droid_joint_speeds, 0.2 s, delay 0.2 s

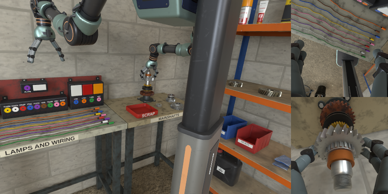R joints 2 39 86 31 -71 -60, 498 -506 186, 30 -14 -94, 52 85 3, 83, tips 0 -51 146, 12 49 147, -12 51 147. L joints 42 -7 73 -5 -115 92, 608 185 339, 0 0 -100, 0 -100 0, 126, tips 0 75 145, 12 -74 147, -12 -74 147. Torso joints 918. Base. Camera -284 598 449, 56 -77 -30, -80 -60 6

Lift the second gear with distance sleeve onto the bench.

[0.00, 0.26, 0.29, 0.21, -0.23, 0.18, 0.45, 0.000, 0.000, 0.000, 0.000, 0.000, 0.000, 0.000, 0.000, 0.000, 0.00, 0.00, -0.01, 0.00, 0.00, 0.00, 0.00, 0.000, 0.000, 0.000, 0.000, 0.000, 0.000, 0.000, 0.000, 0.000, 0.000, 0.000, 0.000, 0.00]
